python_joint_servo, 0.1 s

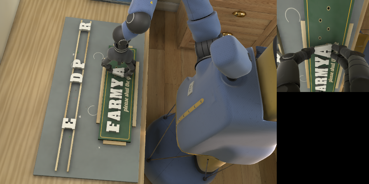R joints 144 34 -116 136 -63 36 11, 493 -119 64, -2 0 -100, -100 1 2, 49, tips 0 -36 176, 15 35 178, -15 35 178. Torso joints 359. Base. Camera 525 627 1268, -10 -47 -88, -99 -5 13
arm.servo_j([2.511, 0.597, -2.024, 2.375, -1.094, 0.627, 0.192])
arm.gripper.move(0.049)
arm.move_thumb(0.000, -0.036, 0.176)
arm.move_index(0.015, 0.035, 0.178)
arm.move_middle(-0.015, 0.035, 0.178)
torso.move(0.359)
base.move(0.000, 0.000, 0.000)

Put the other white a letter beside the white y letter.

arm.servo_j([2.506, 0.595, -2.023, 2.378, -1.092, 0.621, 0.192])
arm.gripper.move(0.035)
arm.move_thumb(0.000, -0.026, 0.174)
arm.move_index(0.015, 0.028, 0.176)
arm.move_middle(-0.015, 0.028, 0.176)
